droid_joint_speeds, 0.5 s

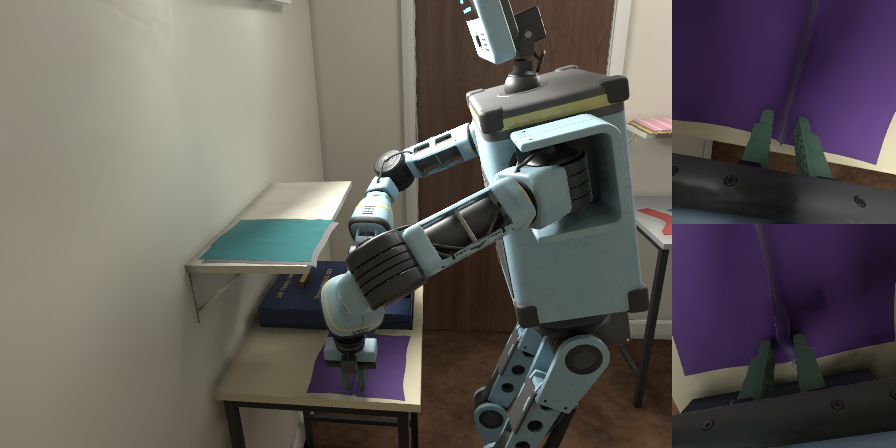R joints 82 15 -115 86 -108 52 -10, 393 -24 15, 0 15 -99, 100 0 0, 21. L joints 89 36 -124 96 -105 44 -22, 398 188 14, 0 -13 -99, -100 0 0, 22. Torso joints 500. Base. Camera 230 1091 751, 18 -92 -35, -98 -17 -8

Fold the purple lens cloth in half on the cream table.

[0.00, 0.00, 0.01, -0.01, 0.02, 0.00, -0.03, 0.85, 0.00, 0.00, 0.00, -0.01, 0.02, 0.01, -0.02, 0.86, 0.000, 0.000, 0.000, 0.000]
